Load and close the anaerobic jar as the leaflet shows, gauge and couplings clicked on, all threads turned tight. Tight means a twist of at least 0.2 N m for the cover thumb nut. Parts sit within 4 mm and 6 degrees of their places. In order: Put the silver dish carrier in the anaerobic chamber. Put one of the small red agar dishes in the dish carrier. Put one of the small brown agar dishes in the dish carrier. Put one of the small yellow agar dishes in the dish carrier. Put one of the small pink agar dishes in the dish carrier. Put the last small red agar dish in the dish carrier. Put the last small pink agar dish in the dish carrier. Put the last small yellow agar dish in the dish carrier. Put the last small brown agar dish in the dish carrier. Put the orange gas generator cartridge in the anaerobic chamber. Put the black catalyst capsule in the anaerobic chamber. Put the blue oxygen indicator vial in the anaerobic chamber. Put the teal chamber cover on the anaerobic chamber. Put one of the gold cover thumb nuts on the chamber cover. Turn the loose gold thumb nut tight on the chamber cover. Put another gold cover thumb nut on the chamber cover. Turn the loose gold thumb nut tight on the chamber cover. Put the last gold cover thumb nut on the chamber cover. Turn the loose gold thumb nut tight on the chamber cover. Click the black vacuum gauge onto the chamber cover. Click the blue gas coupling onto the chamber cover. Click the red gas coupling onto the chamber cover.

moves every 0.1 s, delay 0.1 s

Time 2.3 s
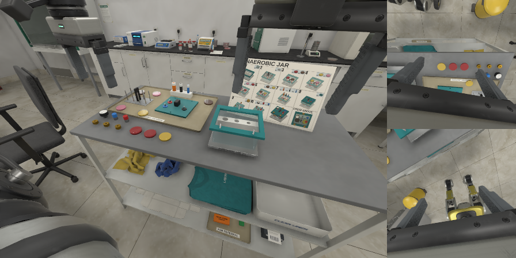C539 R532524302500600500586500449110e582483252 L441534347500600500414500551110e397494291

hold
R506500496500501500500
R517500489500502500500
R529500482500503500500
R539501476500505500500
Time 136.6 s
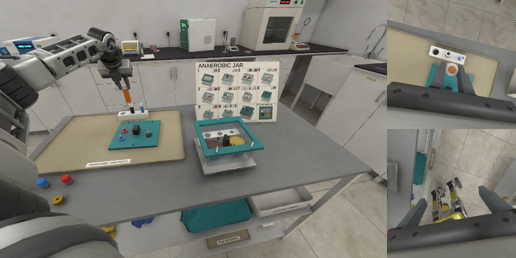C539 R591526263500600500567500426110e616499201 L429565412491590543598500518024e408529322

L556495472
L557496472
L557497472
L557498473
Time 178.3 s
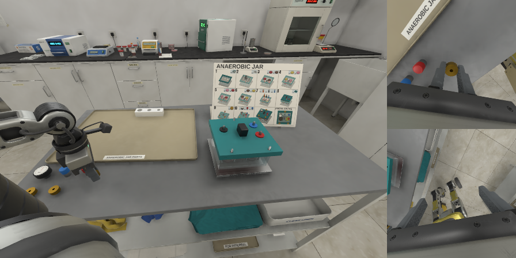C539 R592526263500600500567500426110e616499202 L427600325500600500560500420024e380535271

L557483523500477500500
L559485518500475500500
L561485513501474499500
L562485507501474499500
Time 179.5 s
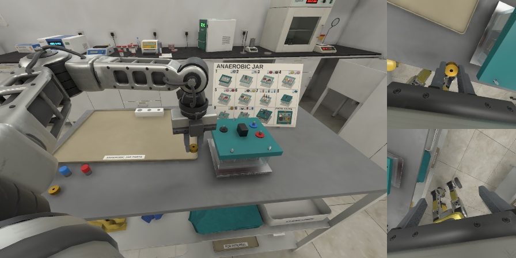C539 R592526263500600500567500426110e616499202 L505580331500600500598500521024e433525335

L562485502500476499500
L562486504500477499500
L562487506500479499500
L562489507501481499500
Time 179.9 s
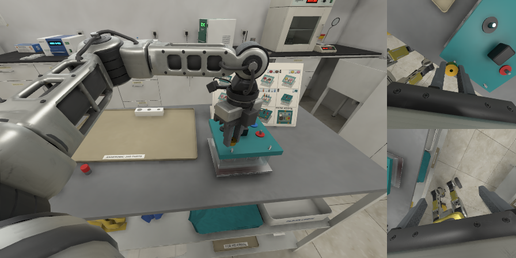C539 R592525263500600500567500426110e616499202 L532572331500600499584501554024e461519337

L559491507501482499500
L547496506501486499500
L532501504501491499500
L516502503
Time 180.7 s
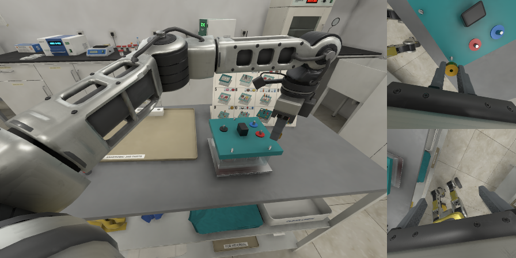C539 R592525263500600500567500426110e616499202 L561569333500600500564500577024e489518328

L500509501
L500518501
L499521501
L500519500
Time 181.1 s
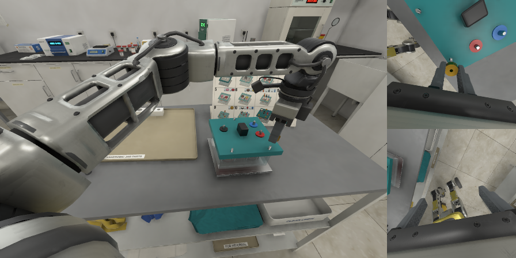C539 R592525263500600500567500426110e616499202 L561573334500600500564500577024e489520328

L500515500
L500511500
hold
L499502501
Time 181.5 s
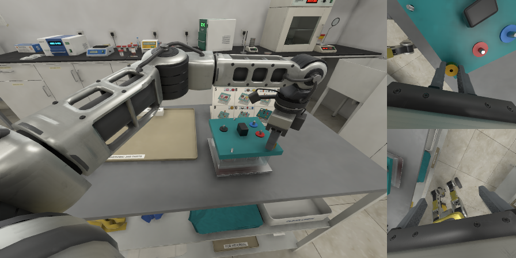C539 R592525263500600500567500426110e616499202 L561580334500600500564500576024e489524329

hold
hold
L499500501500523501507
L499500501500546501500
L499500501501554500500
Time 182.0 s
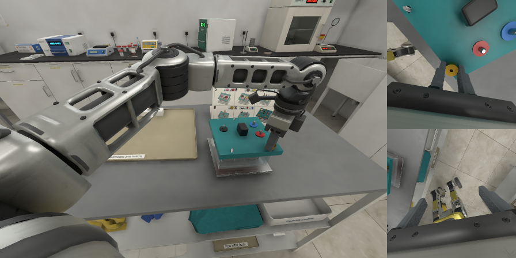C539 R592525263500600500567500426110e616499202 L561580334500600500567500574024e489524329

L499500501501555500500
L499500501500555500500
L499500501500555500500
L499501501501555500500
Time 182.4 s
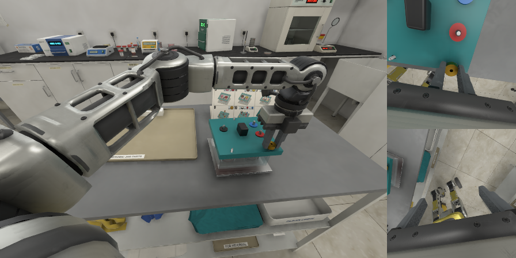C539 R592525263500600500567500426110e616499202 L561580334500600500600500502024e489525329

L499501501501555500500
L499501501500555501500
L498501501500555501500
L498501501501555500500
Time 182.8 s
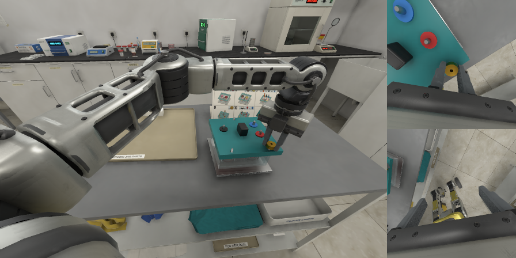C539 R592525263500600500567500426110e616499202 L561580334500600500562500421024e489526329

L498501501501555500500
L498501501500555501500
L498501502501556501500
L498501502501556500500
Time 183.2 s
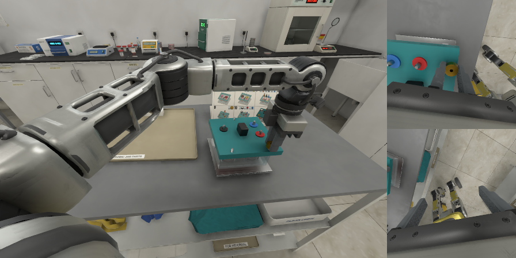C539 R592525263500600500567500426110e616499202 L561580334501600500484500401024e489527329

L498501502501555501500
L498501502501555501500
L498501502500555500500
L499501502500555500500
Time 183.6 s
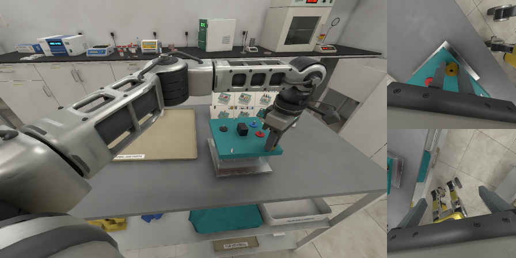C539 R592525263500600500567500426110e616499202 L561581334501600500422500437024e489528330

L499501502501555500500
L499501502501555500500
L499501502501555500500
L499501502501555500500
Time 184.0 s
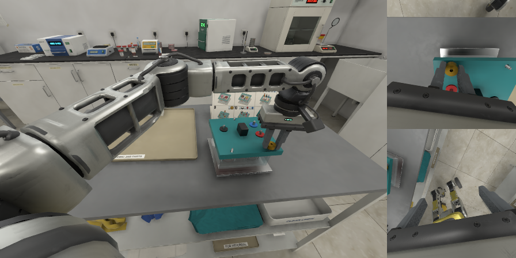C539 R592525263500600500567500426110e616499202 L561581334501600499403501524024e489528330

L499501502501555500500
L499501502501555500500
L499501502501551500500
L499501502500532501500
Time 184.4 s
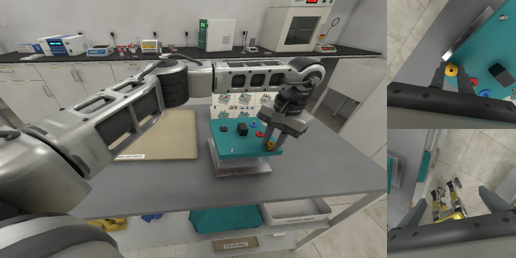C539 R592525263500600500567500426110e616499202 L561581334500600499443501582024e489529330

L499501502500512501500
hold
hold
L499501502501476500510
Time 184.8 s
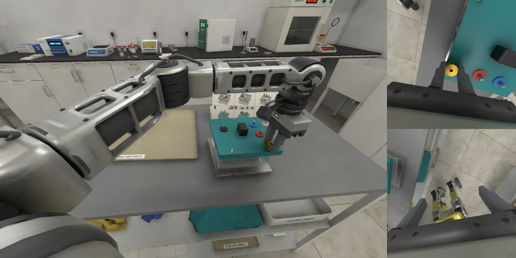C539 R592525263500600500567500426110e616499202 L561581334500600499480501598024e489529329

L500501502501452500508
L500500501500444500500
L501499499500444500500
L500500499500444500500
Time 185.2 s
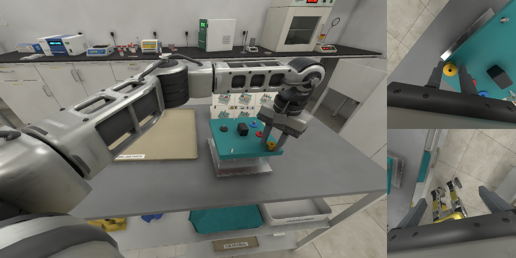C539 R592525263500600500567500426110e616499202 L561581334500600500431500573032e489529329

L500500500500444500500
L500500500500444500500e498496500
L500500500500444500500
L500500500500444500500
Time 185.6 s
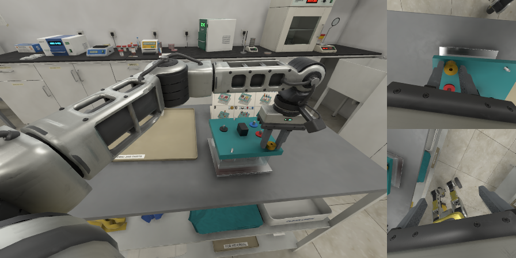C539 R592525263500600500567500426110e616499202 L561581334500600500400500508032e489528329

L500500500500444500500
L500500500500444500500
L500500500500444499500
L500500500500445499500
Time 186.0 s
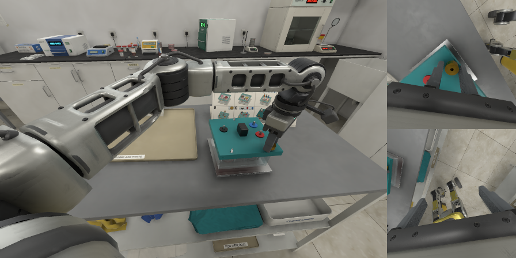C539 R592526263500600500567500426110e616499202 L561581334500600500435500424032e489528329

L500500500500445500500
L500500500500444500500
L500500500500444500500
L500500500500444500500
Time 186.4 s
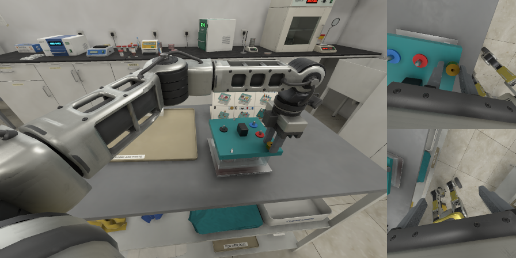C539 R592525263500600500567500426110e616499202 L561581334500600500502500400032e489527329

L500500500500444500500
L500500500500444500500
L500500500500444500500
L500500500500444500500
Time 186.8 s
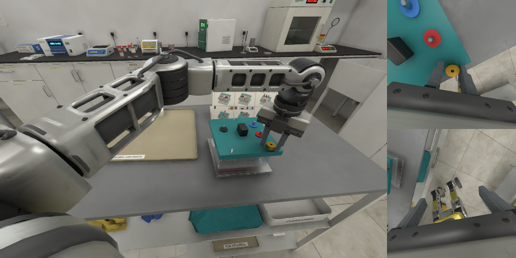C539 R592525263500600500567500426110e616499202 L561581334500600500582500443032e489527329

L500500500500444500500e501494499
L500500500500444500500
L500500500500444500500
L500500500500444500500
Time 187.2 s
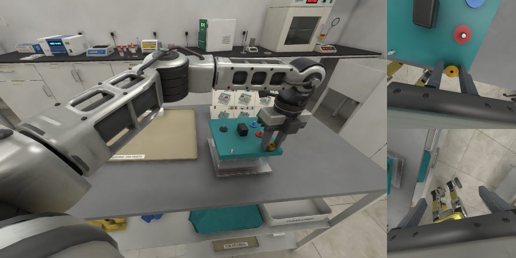C539 R592525263500600500567500426110e616499202 L561581334500600501599500513032e489525329

L500500500500444500500
L500500500500444500500
L500500500500448500500
L500500500500468500500
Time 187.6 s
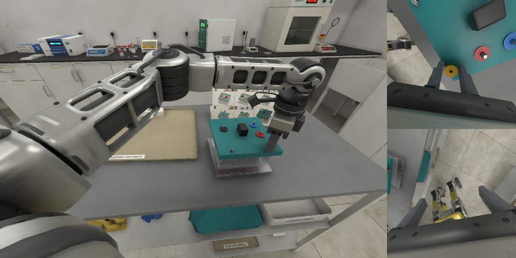C539 R592525263500600500567500426110e616499202 L561581334500600500556500583032e489524329

L500500500500488500500
hold
hold
L500500500499524500489
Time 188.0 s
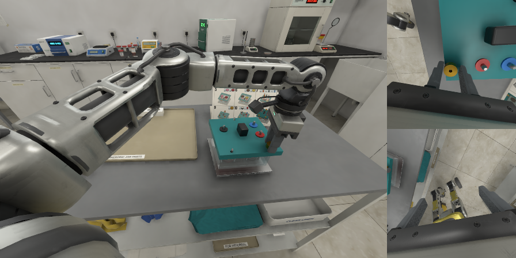C539 R592525263500600500567500426110e616499202 L561581334500600500520500598032e489524329

L500500500499547500500
L500500501500556500500
L500500501500556500500
L500500501500556500495
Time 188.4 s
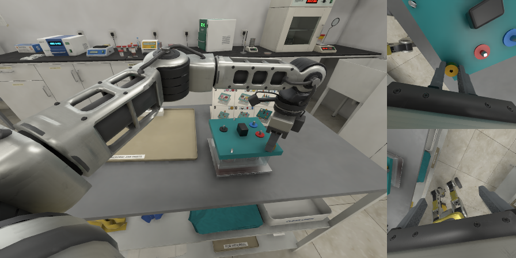C539 R592525263500600500567500426110e616499202 L561581334499600500560501580025e489524329

L499500501500556500500
L499500501500556500500
L499500500500556500500
L499500499500556500500
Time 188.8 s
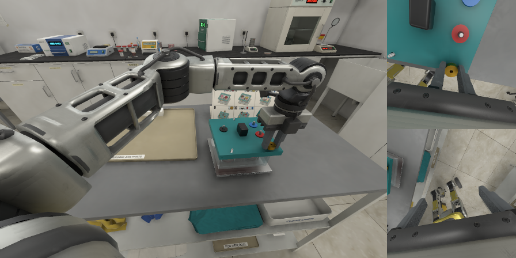C539 R592525263500600500567500426110e616499202 L561581334500600500600500498025e489526329

L498500499500556500500
L498500499500556500500
L498500500500556501500
L497500500500556501500
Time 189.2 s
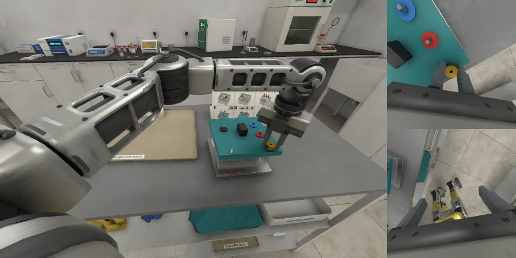C539 R592525263500600500567500426110e616499202 L561581334500600501573500432024e489527329

L497500500500556501500
L497500501500556501500
L496500501500556501500
L496500502501556501500
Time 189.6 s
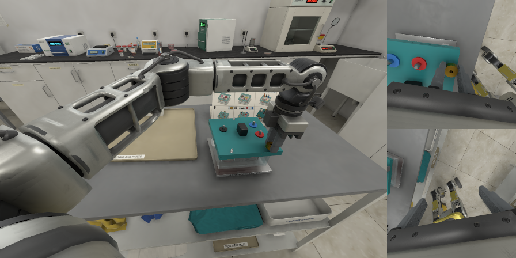C539 R592525263500600500567500426110e616499202 L562581334501600500498500400024e489527329

L497500502501556501500
L497500503501556501500
L497500503501555500500
L497500504501555500500
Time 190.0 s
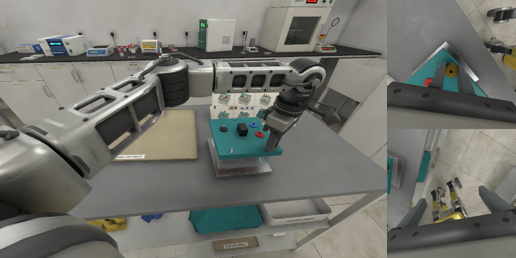C539 R592525263500600500567500426110e616499202 L561581333501600500424500435024e489528329

L498500504501556500500
L498500504501556500500
L499500504501556500500
L499500504501555500500
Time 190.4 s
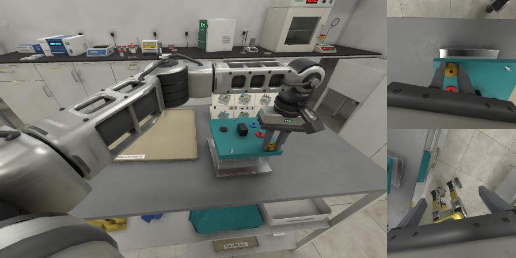C539 R592525263500600500567500426110e616499202 L561581333500600499403501523024e489529330

L500500504501555500500
L500500504501556500500
L501500503501552499500
L501500503501532499500
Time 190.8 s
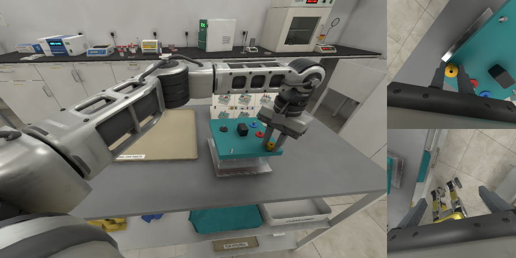C539 R592525263500600500567500426110e616499202 L561581333499600499452501588024e489529329

L501500502501512499500
hold
hold
L501500502500476500510
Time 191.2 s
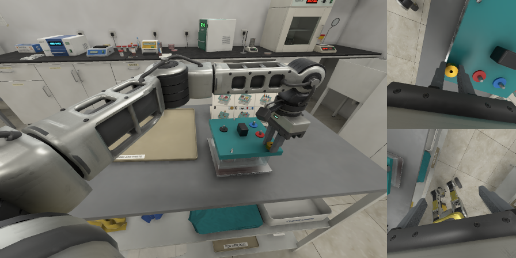C539 R592525263500600500567500426110e616499202 L561581334499600499480500598024e489529330

L501500502500453500509
L501500502501444499500
L501500500501444499500
L500500499500444500500
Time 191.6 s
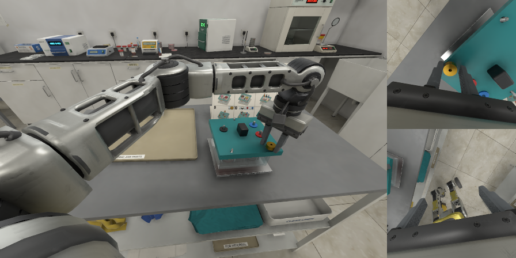C539 R592525263500600500567500426110e616499202 L561581334500600500432500573033e489529329

L500500499499444500500
L500500500500444500500
L500500500500444500500
L500500500500444500500e499496500
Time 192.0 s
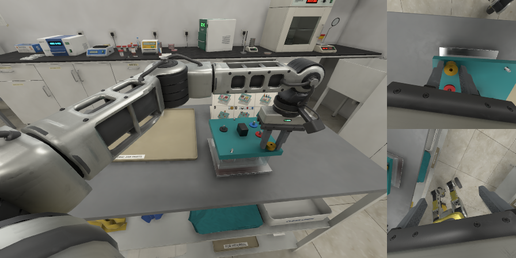C539 R592525263500600500567500426110e616499202 L561581334500600500400500498033e489529329

L500500500500444500500
L500500500500444500500
L500500500500444500500
L500500500500445500500
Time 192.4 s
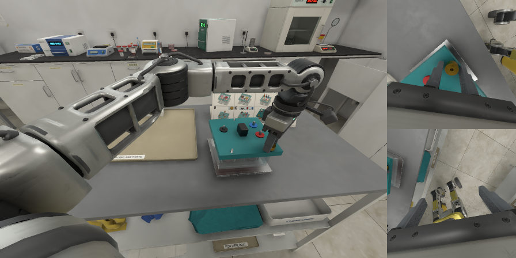C539 R592526263500600500567500426110e616499202 L561582334500600500435500424033e489528330

L500500500500445500500
L500500500500444500500
L500500500500444500500
L500500500500444500500
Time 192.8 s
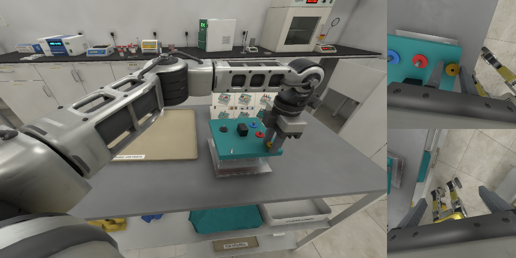C539 R592526263500600500567500426110e616499202 L561582334500600500512500401033e489528329

L500500500500444500500
L500500500500444500500
L500500500500444500500
L500500500500444500500
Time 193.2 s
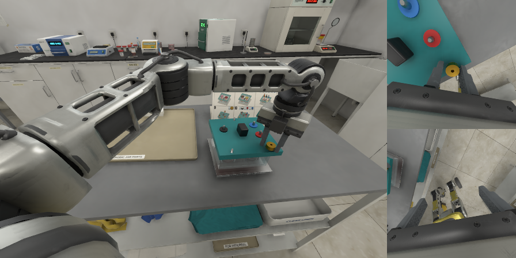C539 R592526263500600500567500426110e616499202 L561582334500600500576500435033e489527329

L500500500500444500500
L500500500500444500500
L500500500500444500500e501493499
L500500500500445500500
